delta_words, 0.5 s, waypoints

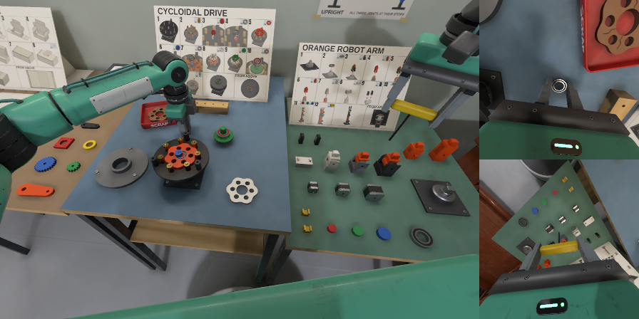R 323 250 324, -1 100 1, -83 -1 56, 71. L -177 475 520, 0 100 0, 11 0 99, 29. Base. Camera 487, 0 77 64, 100 0 0

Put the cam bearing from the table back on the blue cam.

R right 0 close 10 L left 1 up 36 close 29 B500500500
